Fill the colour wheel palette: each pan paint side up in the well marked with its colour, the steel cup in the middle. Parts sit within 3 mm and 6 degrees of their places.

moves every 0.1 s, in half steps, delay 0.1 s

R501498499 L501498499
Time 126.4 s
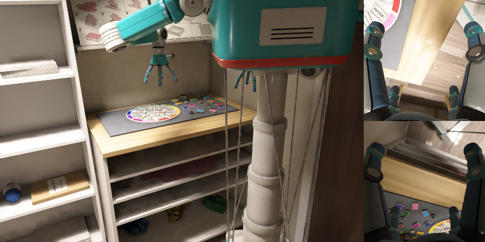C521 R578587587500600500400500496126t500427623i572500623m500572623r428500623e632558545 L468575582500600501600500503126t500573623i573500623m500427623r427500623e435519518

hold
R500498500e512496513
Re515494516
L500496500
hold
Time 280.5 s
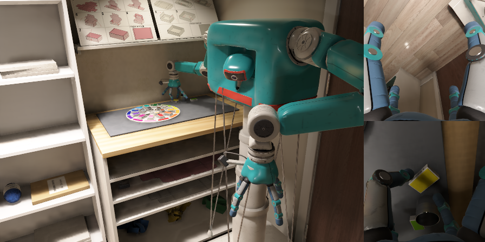C521 R481631701500600500552500585043t500472623i596500608m500528623r407500611e534574652 L540614392499600499456500590126t500573623i573500623m500427623r427500623e610543384

hold
hold
R501504499t500505500m500495500r497500497
R503510500
R503516500t500505500m500495500
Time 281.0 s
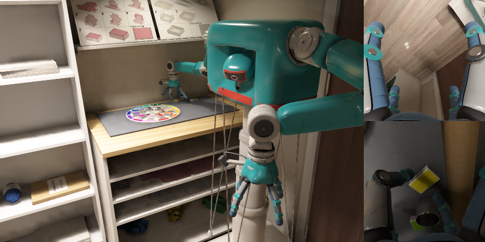C521 R480631700500600501552499585041t500473623i596500608m500528623r407500611e534575652 L540614392499600499456500590126t500573623i573500623m500427623r427500623e610543384

R501516499499498501500t500505500m500494500
R500512500t500505500m500494500
R500506500500500500500t500505500m500494500
Rt500505500m500494500
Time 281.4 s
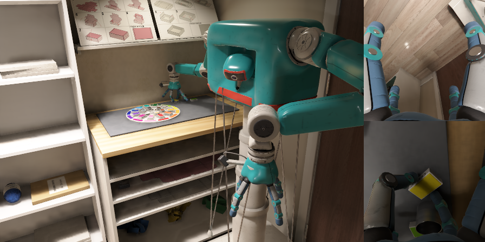C521 R481635700500600500552500586028t500480623i596500608m500521624r407500611e534576651 L540614392499600499456500590126t500573623i573500623m500427623r427500623e609543384

R500500500t500502499m500496498r497500497
Ri497500502r498500498
R500498500t500502498i497500503r499500499
R501484496500498500500i497500503r499500499
R499470489500492500500i497500503r499500499e517492507
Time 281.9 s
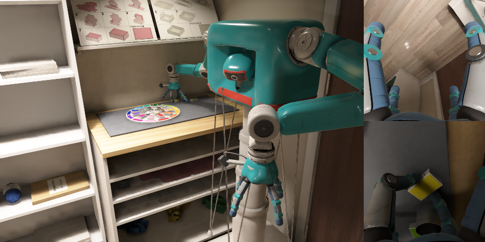C521 R481635700500600500552500586025t500481623i594500610m500519623r408500613e534576651 L540614392499600499456500590126t500573623i573500623m500427623r427500623e609543384

R495454472500480500500
R491446452500466500500i499500500
R487458433500452500500
R485478417500442500500
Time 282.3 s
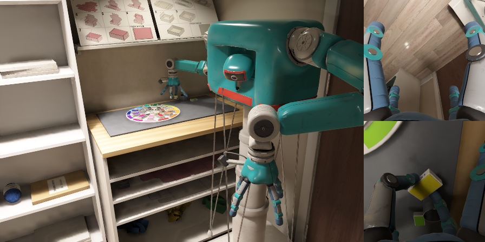C521 R479626692500600500534500594025t500481623i591500613m500519623r410500614e539574652 L540614392499600499456500590126t500573623i573500623m500427623r427500623e610543384

R485492409500438500500
R483496408499438499500
R485500409499438499500
R485502412500438500500
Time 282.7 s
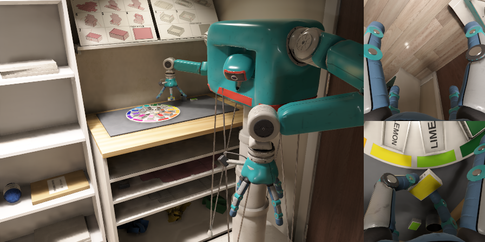C521 R476624672500600501488499599025t500481623i588500615m500519623r410500614e544576651 L540614392499600499456500590126t500573623i573500623m500427623r427500623e610543384

R486510426500448500500
R489520443499460499500
R494522465497476500500
R496516483499488501500
